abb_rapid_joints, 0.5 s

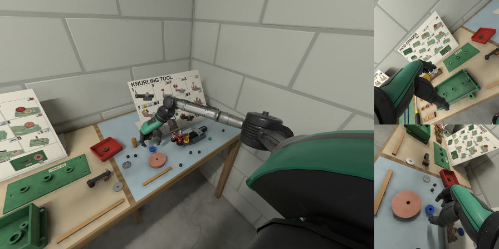R joints 61 48 -61 75 98 -62 -53, 557 -223 893, -1 1 -100, 39 92 0, 28, tips 14 17 125, 15 76 126, 6 44 74, -10 40 66, -21 39 59. L joints 39 61 -14 130 58 -97 41, 439 264 1102, 0 0 -100, -100 0 0, 96, tips 15 12 123, 21 -106 124, 4 -106 125, -13 -107 122, -28 -104 102. Torso joints 299. Base. Head -38 34. Camera 101 -54 1369, 61 -50 -61, -61 -79 4
T_ROB_R: MoveAbsJ [60.7,48.3,-61.0,75.1,97.7,-62.4,-52.9], vmax, fine, tool0;
T_ROB_R: g_MoveTo 28.0;
T_ROB_R: Set_thumb [14.5,17.2,124.8];
T_ROB_R: Set_index [15.0,76.3,125.7];
T_ROB_R: Set_middle [6.2,44.0,74.2];
T_ROB_R: Set_ring [-9.9,40.0,65.8];
T_ROB_R: Set_little [-21.2,38.7,59.2];
T_ROB_L: MoveAbsJ [39.3,60.9,-13.6,129.6,58.1,-97.5,40.7], vmax, fine, tool0;
T_ROB_L: g_MoveTo 96.0;
T_ROB_L: Set_thumb [15.1,12.0,123.1];
T_ROB_L: Set_index [21.1,-105.7,124.2];
T_ROB_L: Set_middle [4.0,-106.2,125.3];
T_ROB_L: Set_ring [-12.5,-106.9,121.5];
T_ROB_L: Set_little [-28.1,-104.4,102.2];
Set_torso [299.4];
Set_base [0.0,0.0,0.0];
Set_head [-37.7,34.3];

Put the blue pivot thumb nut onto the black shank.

T_ROB_R: MoveAbsJ [59.4,47.6,-61.1,73.9,97.5,-61.3,-54.3], vmax, fine, tool0;
T_ROB_R: g_MoveTo 23.5;
T_ROB_R: Set_thumb [15.4,22.2,124.8];
T_ROB_R: Set_index [15.0,72.3,125.7];
T_ROB_R: Set_middle [6.2,44.0,74.3];
T_ROB_R: Set_ring [-9.9,39.9,65.6];
T_ROB_R: Set_little [-20.9,38.7,59.3];
T_ROB_L: MoveAbsJ [39.4,60.8,-13.7,129.6,58.1,-97.5,40.6], vmax, fine, tool0;
Set_head [-37.5,34.2];
